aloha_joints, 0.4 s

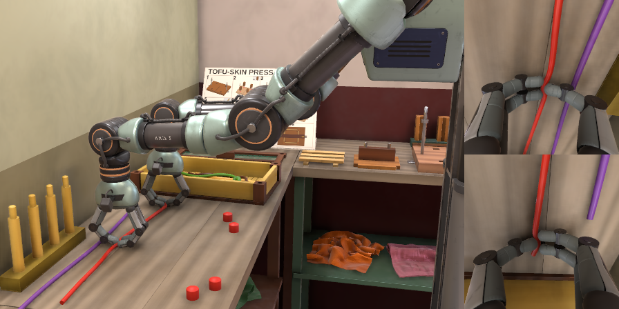R joints 31 -13 56 -10 -84 1, 586 -116 799, 7 3 -100, 99 11 7, 1, tips 0 -14 128, 12 3 131, -12 3 130. L joints 38 -11 46 -9 -85 -166, 590 128 799, -2 0 -100, 99 10 -2, 1, tips 0 13 129, 12 -5 130, -12 -5 130. Torso joints 774. Base. Camera 118 1113 1278, 22 -94 -26, -97 -23 0
[0.660, -0.195, 0.803, -0.148, -1.492, -2.905, 0.01, 0.000, 0.013, 0.129, 0.012, -0.005, 0.130, -0.012, -0.005, 0.130, 0.547, -0.223, 0.980, -0.170, -1.469, 0.011, 0.00, 0.000, -0.014, 0.128, 0.012, 0.003, 0.131, -0.012, 0.003, 0.130, 0.774, 0.000, 0.000, 0.000]

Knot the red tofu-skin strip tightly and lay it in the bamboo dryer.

[0.571, -0.201, 1.021, -0.169, -1.598, -2.732, 0.00, 0.000, 0.005, 0.125, 0.012, 0.001, 0.127, -0.012, 0.001, 0.127, 0.529, -0.227, 1.075, -0.011, -1.551, 0.075, 0.00, 0.000, -0.007, 0.125, 0.012, -0.004, 0.127, -0.012, -0.003, 0.127, 0.774, 0.000, 0.000, 0.000]
